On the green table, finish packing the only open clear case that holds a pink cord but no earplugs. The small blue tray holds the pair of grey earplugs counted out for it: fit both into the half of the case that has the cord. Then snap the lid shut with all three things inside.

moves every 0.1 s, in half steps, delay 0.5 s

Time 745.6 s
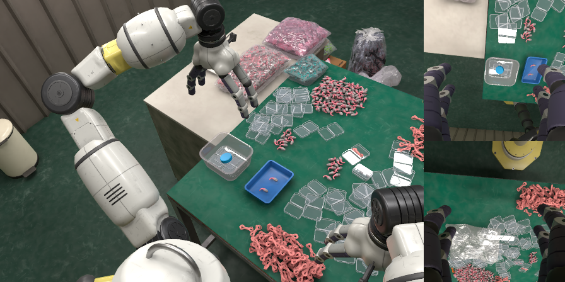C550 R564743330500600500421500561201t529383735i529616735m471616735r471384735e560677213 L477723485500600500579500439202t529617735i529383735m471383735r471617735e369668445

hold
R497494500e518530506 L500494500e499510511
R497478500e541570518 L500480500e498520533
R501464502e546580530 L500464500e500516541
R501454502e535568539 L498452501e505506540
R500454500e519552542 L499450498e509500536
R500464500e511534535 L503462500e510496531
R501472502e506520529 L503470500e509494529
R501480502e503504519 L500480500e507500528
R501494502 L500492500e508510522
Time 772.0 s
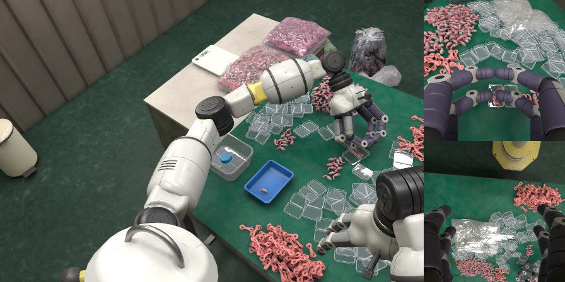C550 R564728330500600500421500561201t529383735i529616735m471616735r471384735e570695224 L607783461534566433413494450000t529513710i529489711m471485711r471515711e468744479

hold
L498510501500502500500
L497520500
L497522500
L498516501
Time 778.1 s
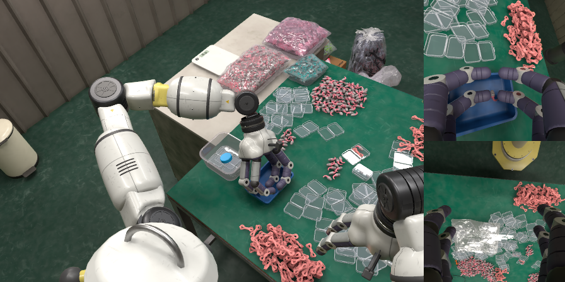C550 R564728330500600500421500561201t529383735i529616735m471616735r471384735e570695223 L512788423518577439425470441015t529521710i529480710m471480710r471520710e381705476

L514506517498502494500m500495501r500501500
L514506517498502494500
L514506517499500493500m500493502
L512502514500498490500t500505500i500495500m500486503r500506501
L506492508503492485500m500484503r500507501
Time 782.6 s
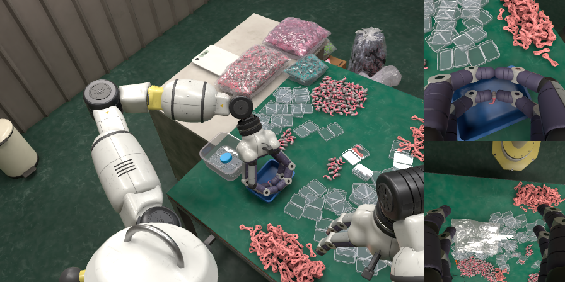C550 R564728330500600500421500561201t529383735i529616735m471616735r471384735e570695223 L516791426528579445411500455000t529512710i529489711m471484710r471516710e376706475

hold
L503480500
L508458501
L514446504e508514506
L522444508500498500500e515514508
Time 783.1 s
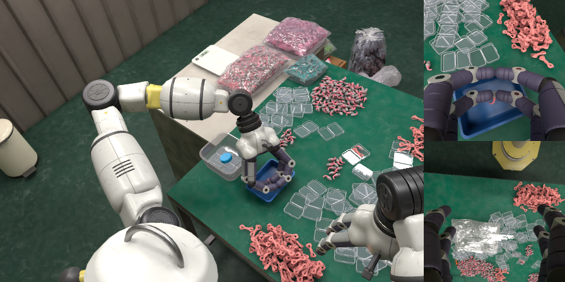C550 R564728330500600500421500561201t529383735i529616735m471616735r471384735e570695223 L516787426528579445411500455000t529513710i529489711m471485711r471516711e376705474

L540448514497498500500
L558458517494496499500
L580480524494494499500
L595496530493492498500
L605504532493490498500
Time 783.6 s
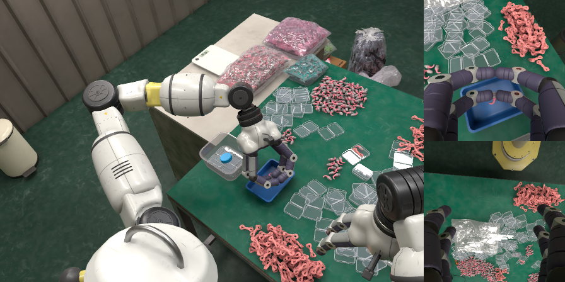C550 R564728330500600500421500561201t529383735i529616735m471616735r471384735e570695224 L518778427528579446411500455000t529513710i529489711m471485711r471516711e376707475

L603508534493490498500
L602506532495488497500
L602508532496488495500
L601508533496488495500
L603508534496486495500
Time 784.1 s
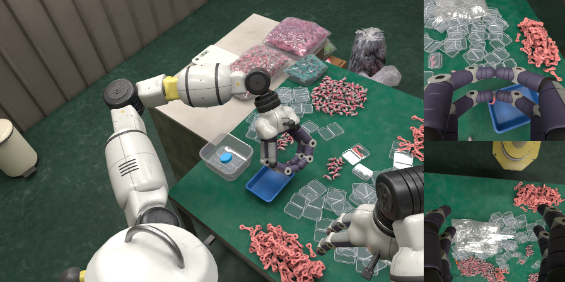C550 R564728330500600500421500561201t529383735i529616735m471616735r471384735e570695224 L538770433531576443413498450000t529513710i529489711m471485711r471516711e391713481

L603508534496486495500
L602508532496488495500
L603508534498488494500e576530497
L602512532498486494500e573526494
L592516530498488494500e566524492
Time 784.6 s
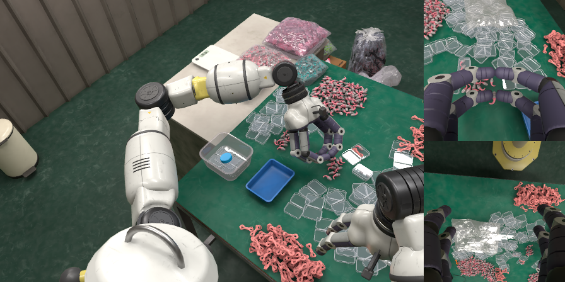C550 R564728330500600500421500561201t529383735i529616735m471616735r471384735e570695224 L565771442537572441418495443000t529513710i529489711m471485711r471516711e415725487

L583526528499490496500e558520491
L569536523500490497500e548518492
L557538518
L541536512
L529534510
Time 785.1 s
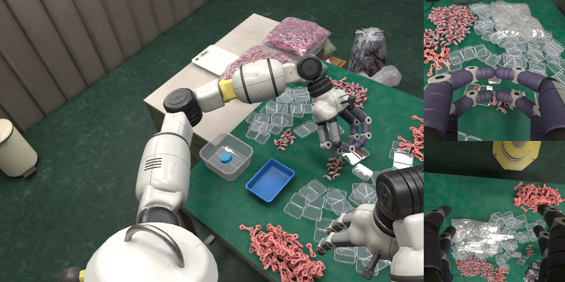C550 R564728330500600500421500561201t529383735i529616735m471616735r471384735e570695224 L595774452543568441423493436000t529513710i529489711m471485711r471516711e443737486

L516524507503496497500
hold
hold
L500500500
hold
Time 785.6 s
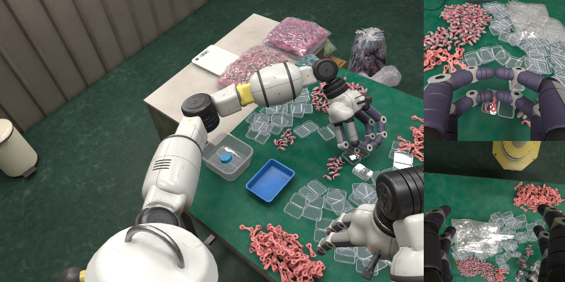C550 R564728330500600500421500561201t529383735i529616735m471616735r471384735e570695224 L608782456546567441425493434000t529513710i529489711m471485711r471516711e455742483

hold
hold
L501502502500488500500
L504506502500476500500
L503504500500468500500
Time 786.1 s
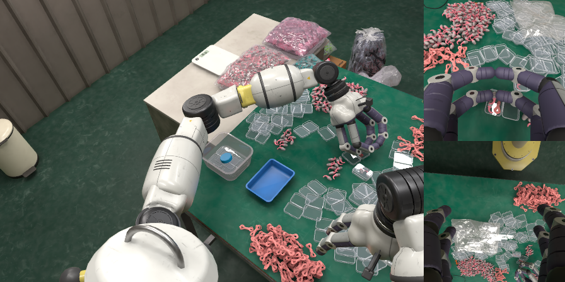C550 R564728330500600500421500561201t529383735i529616735m471616735r471384735e570695223 L610784457547567443426495433000t529513710i529489711m471485711r471516711e455743483

L503504500500466500500
L501504502500466497500
L501508502500468497500
L501508502499470498500
L501508502499474498500
L500510500499484498500
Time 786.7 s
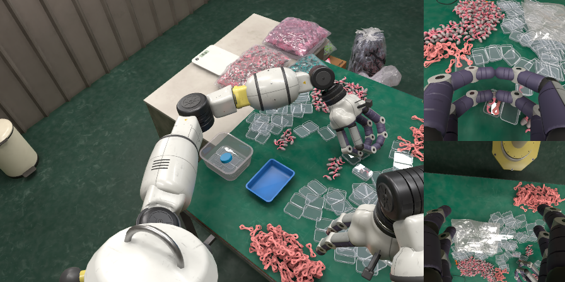C550 R564728330500600500421500561201t529383735i529616735m471616735r471384735e570695223 L611785458555568451437494422000t529513710i529489711m471485711r471516711e448741485

L500512500
hold
hold
hold
hold
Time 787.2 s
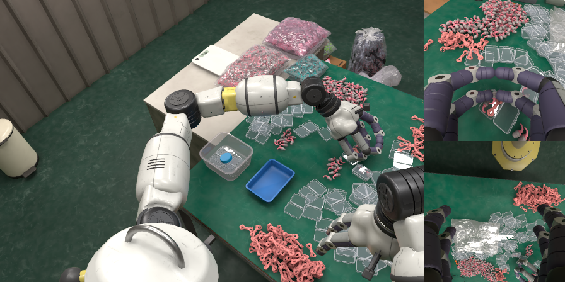C550 R564728330500600500421500561201t529383735i529616735m471616735r471384735e570695224 L612787459567567469462495407000t529513710i529489711m471485711r471516711e438737486

hold
Lm500501500
Li500500499
L503500500t500502500i500497500m500498501r500502501
L503498500t500505500i500494500m500496501r500504501
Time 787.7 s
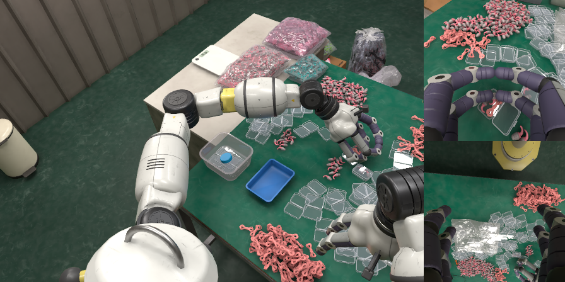C550 R564728330500600500421500561201t529383735i529616735m471616735r471384735e570695224 L612789459568567470464495407000t529513710i529489711m471486710r471515710e437737486

L501494502t500506500i500493500m500494500r500505500
L500480500502500499500t500517501i500483500m500483500r500516500
L500462500504500499500t500516502i500483500m500483500r500516500
L499450498506500498500t500511501m500488500
L499446498504500499500t500503499
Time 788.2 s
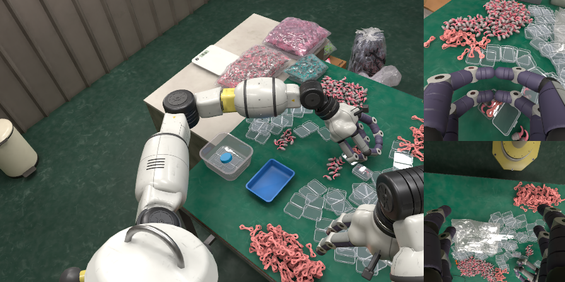C550 R564728330500600500421500561201t529383735i529616735m471616735r471384735e570695224 L612789459568567470464494407000t529513710i529488710m471487710r471514710e437737486

L500450500504500499500m500499500
L502458499504500499500
L502476499
hold
hold
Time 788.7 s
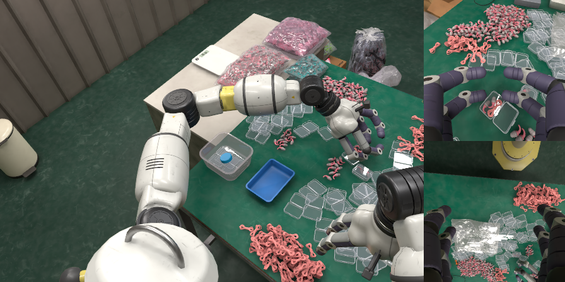C550 R564728330500600500421500561201t529383735i529616735m471616735r471384735e570695224 L613781459569567472464497407038t529532712i529469710m471468710r471531710e437736487

hold
Li500500501m500499501
Lt500510509i500490509m500490509r500510509
Lt500533521i500465522m500464522r500536522
Lt500558523i500444523m500444523r500556523
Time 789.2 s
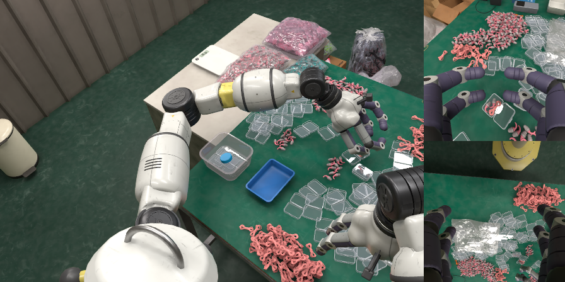C550 R564728330500600500421500561201t529383735i529616735m471616735r471384735e570695224 L613773459569567474464500407040t529533711i529467710m471467710r471533711e438735487

Lt500567512i500438513m500438513r500562513
hold
Lt500523498i500474498m500474498r500525498
Li500488498r500512498
hold
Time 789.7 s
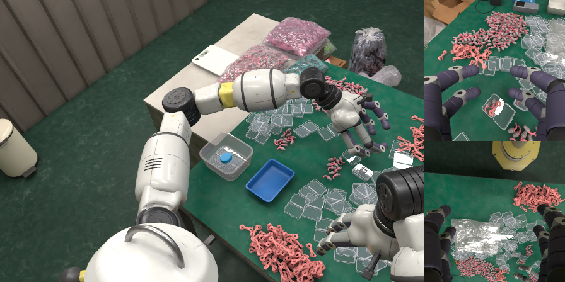C550 R564728330500600500421500561201t529383735i529616735m471616735r471384735e570695224 L613773459569567474464500407089t529557728i529443729m471442729r471558729e438735487

hold
Lt500498500i500500499m500501500r500499500
L494502499499508498500t500486500i500511500m500512500r500488500
L490502500497514497500t500488500i500512500
L487502503497516497500t500491499i500511499m500510499r500490499
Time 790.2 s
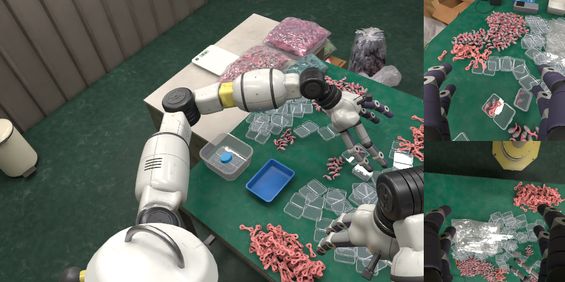C550 R564728330500600500421500561201t529383735i529616735m471616735r471384735e570695224 L613773459569567474464500407202t529617735i529384735m471383735r471615735e438735487

L487502503499518496500t500495499i500511499m500510499r500490499
L488502502499518496500t500495500i500512500m500511500r500489500
L488504502497516497500t500494500i500513500m500512500r500488500
L488506502496516498500t500492500i500513500m500512500r500488500
L490502503495518497500t500492500i500512500m500512500r500488500
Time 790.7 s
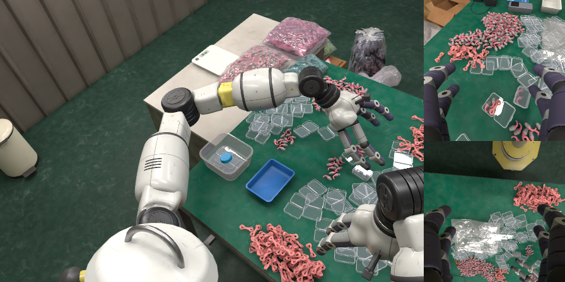C550 R564728330500600500421500561201t529383735i529616735m471616735r471384735e570695223 L611773459568566468458500409183t529605735i529395735m471395735r471604735e437735487

L490502503497518497500t500492500i500513500m500512500r500488500
L488504502497516497500t500491500i500513500m500512500r500488500
L488504502497516497500t500491500i500513500m500512500r500488500
L488504505497516497500t500490500i500513500m500512500r500488500e514504498
L490504503496516498500t500490500i500512500m500512500r500488500e517500499
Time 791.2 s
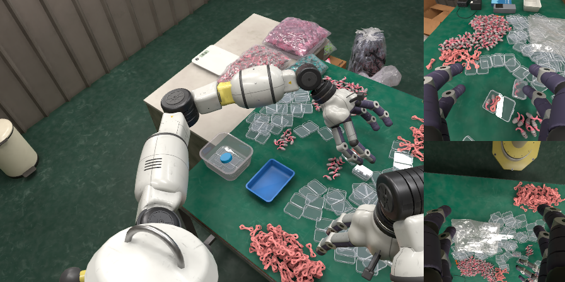C550 R564728330500600500421500561201t529383735i529616735m471616735r471384735e570695223 L607774459564562456444500417153t529594735i529415734m471413735r471586734e436736487

L490502500496516498500t500490500i500512500m500512500r500488500e519508497
L490504500496518498500t500490500i500512500m500512500r500488500e523512496
L490504503497518500500t500489500i500512500m500512500r500488500
L490502503497516500500t500488500i500512500m500512500r500488500
L488502502497516497500t500488500i500511500m500512500r500488500
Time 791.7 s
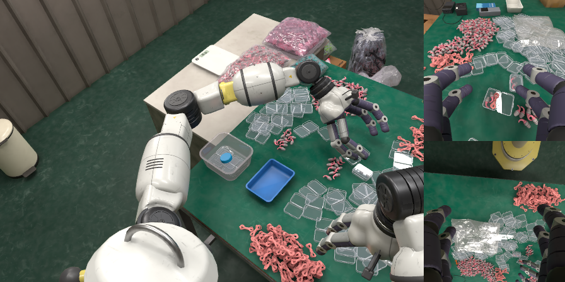C550 R564728330500600500421500561201t529383735i529616735m471616735r471384735e570695223 L604774459558558443430500429114t529577735i529437734m471434734r471566734e439737486

L488504502497518497500t500488500i500505500m500510500r500495500
L491504502497516500500t500488500i500504500m500505500r500495500
L496504501497512500500t500488500m500503500r500496500
L498504501497508500500t500498499i500504499m500504499r500496499
L501506502t500492498i500515497m500516497r500484497
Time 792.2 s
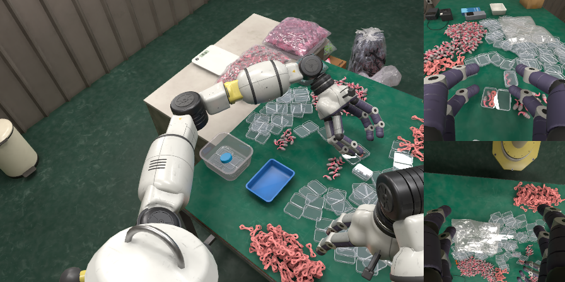C550 R564728330500600500421500561201t529383735i529616735m471616735r471384735e570695224 L600775459549555433419500441077t529558735i529455734m471452735r471547735e445740485

L504508502t500497500i500503500m500503500r500497500
L505508503501500502500t500490499i500509498m500509498r500490498
L505506503t500501501i500494501m500494501r500505501
L505506503t500501501i500492502m500492502r500507502
L504506502i500491502m500491502r500509502
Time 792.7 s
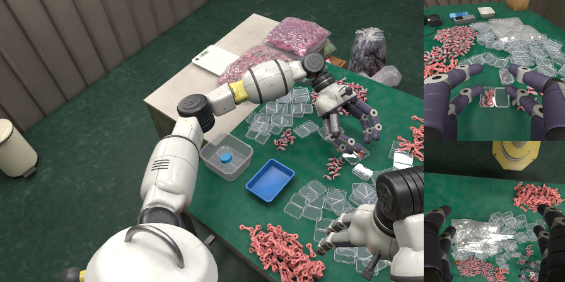C550 R564728330500600500421500561201t529383735i529616735m471616735r471384735e570695224 L598775460543552427414500450059t529546734i529461734m471460734r471541734e450743484

L504506502
L504508502m500499500
L504508502
L505506503
L505506503
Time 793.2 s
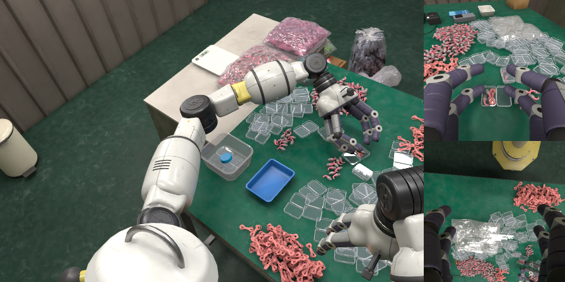C550 R564728330500600500421500561201t529383735i529616735m471616735r471384735e570695224 L600777460543553427414500450054t529541734i529462734m471461734r471538734e453744484

L504506502
L504506502
L505506503
L504508505
L503508503
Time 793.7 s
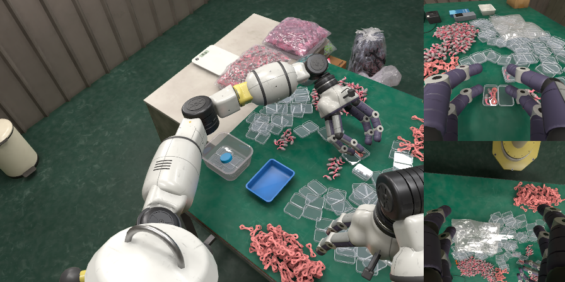C550 R564728330500600500421500561201t529383735i529616735m471616735r471384735e570695224 L601779461543553427414500450056t529541735i529459734m471459735r471541735e454744483

L504506502
L504506502
hold
hold
hold
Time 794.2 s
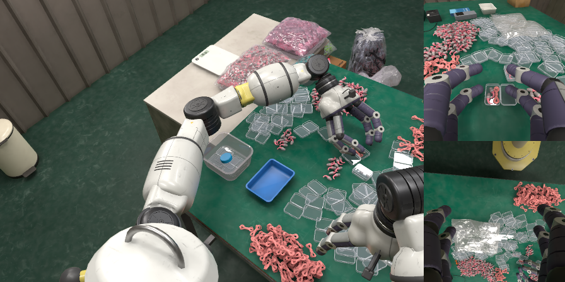C550 R564728330500600500421500561201t529383735i529616735m471616735r471384735e570695224 L602781462542553427414500450056t529541735i529459734m471459735r471541735e456745483

L502510499
L503520500
L504520502
L507512505
L512504508
L514500514
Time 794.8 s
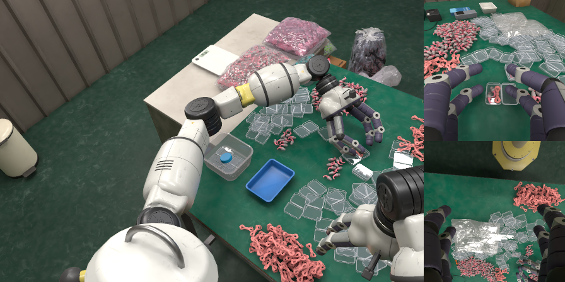C550 R564728330500600500421500561201t529383735i529616735m471616735r471384735e570695224 L603782462543553427414500450056t529541735i529459734m471459735r471541735e457746483

L515500518
L517500517
L518500519
L518500519
L517500520
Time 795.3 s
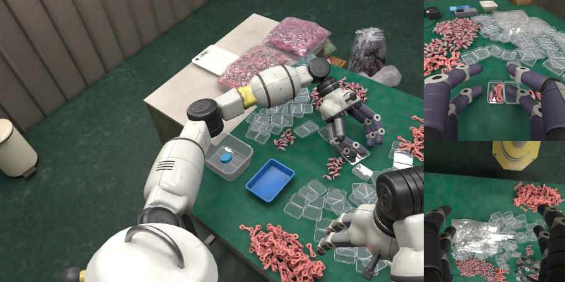C550 R564728330500600500421500561201t529383735i529616735m471616735r471384735e570695224 L604786463543553427414500450056t529541735i529459734m471459735r471541735e459747482

L514498517t500503500i500497500m500497500r500503500
L502492506
L489488493501500502500t500505500i500495500m500495500r500505500
L482486491t500507500i500493500m500493500r500507500
L482490491t500505500m500495500r500505500
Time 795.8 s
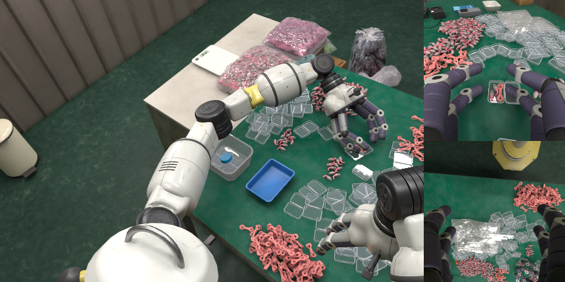C550 R564728330500600500421500561201t529383735i529616735m471616735r471384735e570695224 L609786468542553426413500450056t529541735i529459734m471459735r471541735e467748479

L482496491t500509500i500490500m500490500r500509500
L485500492t500505500i500495500m500495500r500505500
L485500492499500498500t500511500i500489500m500488500r500511500
L486502493r500509500
L492502496
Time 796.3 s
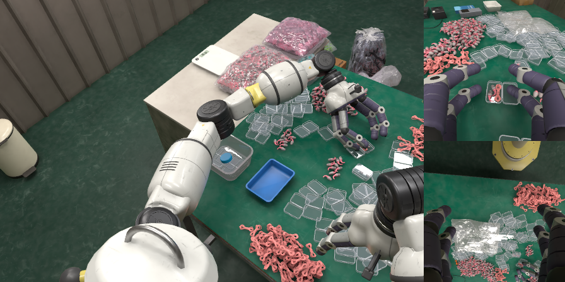C550 R564728330500600500421500561201t529383735i529616735m471616735r471384735e570695224 L608783469542554427414499450070t529548735i529452735m471452735r471548735e466747480

Lm500498500
hold
L499498498
hold
L498500501499500498500t500501500i500499500m500499500r500501500
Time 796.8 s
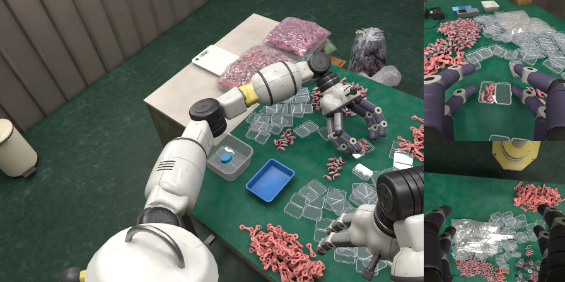C550 R564728330500600500421500561201t529383735i529616735m471616735r471384735e570695223 L604783467543554427414500449094t529560735i529441735m471440735r471559735e460747481

L495504507492490494500
L491506510484482490500t500502500i500498500m500498500
L486508514484480490500t500501500m500499500r500501500
L489510512487482490500
L495512507491490492500
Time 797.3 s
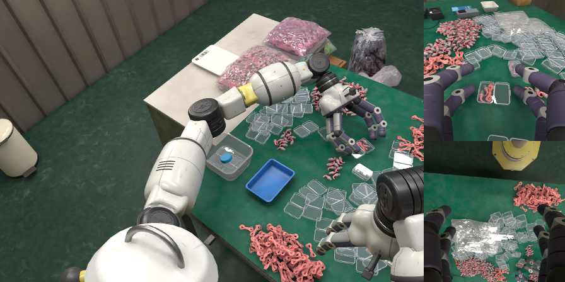C550 R564728330500600500421500561201t529383735i529616735m471616735r471384735e570695224 L604783466543553427414500450097t529562735i529439735m471438735r471562735e460747482

L497516503493496495500e486518499
L498514501e497520497
hold
hold
Lt500495500i500505500m500505500r500495500
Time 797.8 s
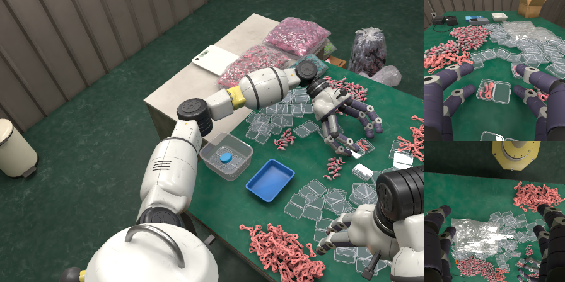C550 R564728330500600500421500561201t529383735i529616735m471616735r471384735e570695223 L602784469555542428421500439101t529563735i529437735m471437735r471563735e447748484

hold
L501500502t500495500i500505500m500505500r500495500
Lt500499500i500501500m500501500r500499500
Lt500497499i500505499m500505499r500495499
Lt500497499m500506499r500494499
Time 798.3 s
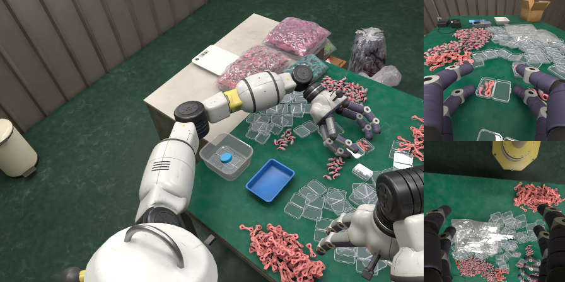C550 R564728330500600500421500561201t529383735i529616735m471616735r471384735e570695224 L602786469557539428422500437101t529563735i529437735m471437735r471563735e445750484

Lt500496499i500506499m500507499r500493499
Lt500497500i500503500
Lt500499501m500505500r500495500
Lm500506500r500494500
hold
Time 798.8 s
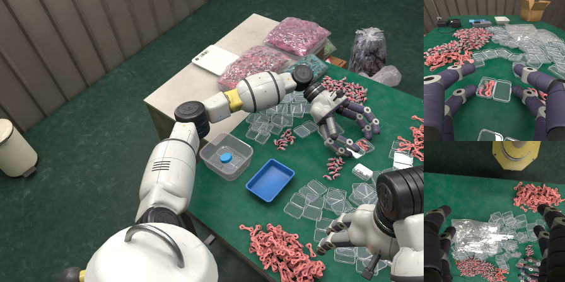C550 R564728330500600500421500561201t529383735i529616735m471616735r471384735e570695224 L602786469557539428422500437089t529557734i529442734m471442735r471558735e445750484

Lm500506499r500494499
Lt500499499
L502500499498500501500
L503498500497500503500
L504496502495500507500
L503496503493500511500t500501500m500505499r500495499
L505494503492500512500r500494499
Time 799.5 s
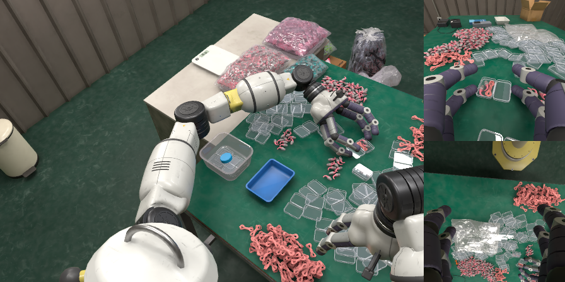C550 R564728330500600500421500561201t529383735i529616735m471616735r471384735e570695224 L602786469557539428422500437080t529554734i529448734m471443735r471557735e445750484

L507494505492502512500m500505500r500495500
L508494504490502513500m500505500r500494500
L508494504490500513500m500504500r500495500
L508494504489500515500m500504499
L509494505489500515500
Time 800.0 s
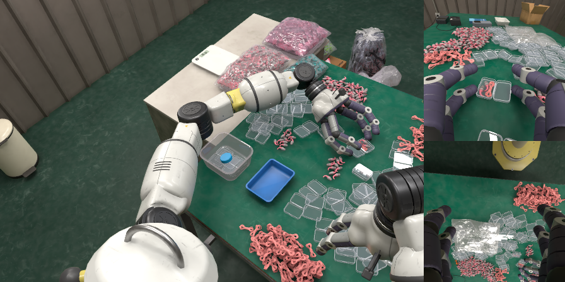C550 R564728330500600500421500561201t529383735i529616735m471616735r471384735e570695224 L603785470555539426422492437080t529553734i529448734m471443734r471557734e448751483

L512498505489500515500
L509496505492500512500t500500501i500498501m500501501r500499500
L506496501499502508500
L502494496509502505500t500506501i500493501m500494501r500505500
L499494493518504503500i500494500
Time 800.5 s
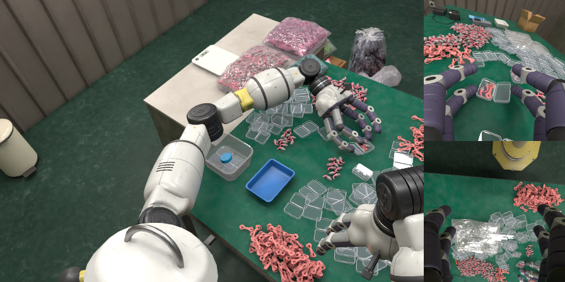C550 R564728330500600500421500561201t529383735i529616735m471616735r471384735e570695224 L604783471550538422424476440080t529554734i529448734m471445734r471555735e457752481

L495496491521504501500t500505500i500495500m500495500r500505500
L494502489522504495500t500503500i500496500m500496500r500504500
L490508491524504488500t500500499i500499500m500500499r500501500
L491514492523502481500t500499500i500501500m500501500r500499500
L492514496519500479500m500501500
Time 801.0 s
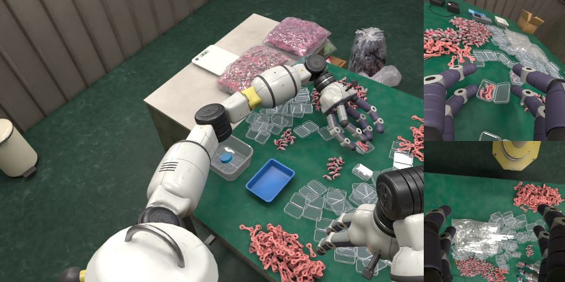C550 R564728330500600500421500561201t529383735i529616735m471616735r471384735e570695224 L606782471545542421426469441088t529557735i529443735m471443735r471557735e465752479

L493510498510498487500i500501500
hold
L500500500499500498500
hold
hold
